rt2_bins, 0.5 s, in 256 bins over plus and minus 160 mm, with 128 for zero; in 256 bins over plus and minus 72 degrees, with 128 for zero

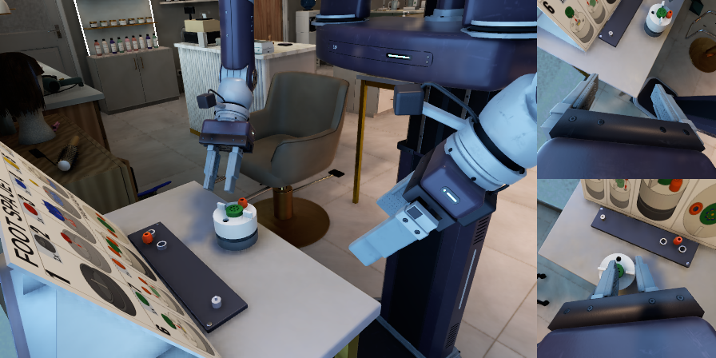R 438 -66 965, 47 46 -76, 71 -71 1, 31. L 363 258 1033, 30 -55 -78, -87 -49 1, 94. Base. Camera 638 500 1281, -42 -78 -46, -87 50 -5

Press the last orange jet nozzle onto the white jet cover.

0 204 100 107 128 129 139 171 128 128 128 128 128 128 1 128 128 128
